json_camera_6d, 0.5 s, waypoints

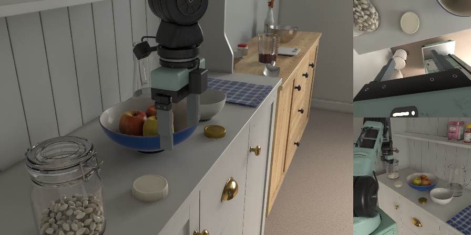R 7 23 647, 3 92 39, 45 -36 82, 94. Camera 434, -2 -92 -39
{"arm": {"position": [0.007, 0.023, 0.647], "rotation": [-0.894, -0.156, 0.421, 0.448, -0.362, 0.817], "gripper": 0.094}}

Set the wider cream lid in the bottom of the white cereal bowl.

{"arm": {"position": [-0.053, 0.100, 0.727], "rotation": [-0.894, -0.159, 0.420, 0.448, -0.361, 0.818], "gripper": 0.094}}
